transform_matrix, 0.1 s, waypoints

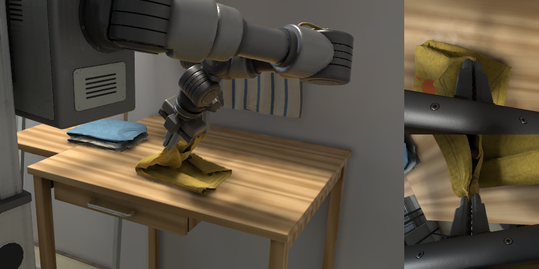R 381 -44 111, 15 55 -82, 4 -84 -55, 4. L 543 -31 113, 25 6 -97, 5 -100 -5, 2. Base. Camera -528 -834 524, 76 57 -31, 61 -79 3
right matrix: 0.988 0.044 0.146 0.381 -0.044 -0.835 0.548 -0.044 0.146 -0.548 -0.824 0.111; gripper: 0.004
left matrix: 0.968 0.048 0.246 0.543 0.035 -0.998 0.057 -0.031 0.248 -0.047 -0.968 0.113; gripper: 0.002
base: 0.000 0.000 0.000

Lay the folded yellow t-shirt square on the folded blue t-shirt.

right matrix: 0.988 0.036 0.151 0.380 -0.056 -0.823 0.565 -0.070 0.145 -0.567 -0.811 0.096; gripper: 0.003
left matrix: 0.969 0.039 0.244 0.543 0.023 -0.997 0.068 -0.057 0.246 -0.060 -0.967 0.099; gripper: 0.000
